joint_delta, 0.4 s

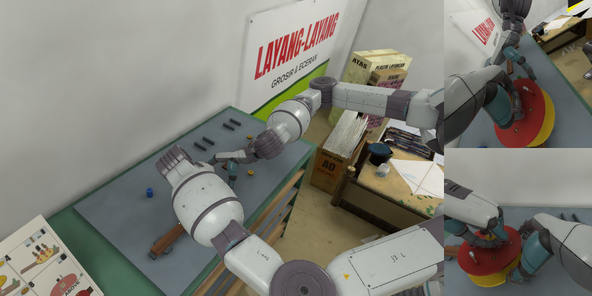R joints 102 27 -90 106 33 -68 122, 761 125 915, 14 54 -83, 94 -35 -6, 103, tips 21 -3 153, 32 124 153, 10 119 154. L joints 99 44 -72 79 110 -76 -67, 781 201 929, 0 -1 -100, 10 100 -1, 0, tips 27 -48 130, 29 -63 131, 9 -56 79. Torso joints 442. Base. Camera 499 808 1677, 27 -73 -63, -92 -39 7

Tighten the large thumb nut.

R500500499500499505496484t500500500i503487502m500500500 L501496498495498499503504t498509503i498486505m500501510 B500500500
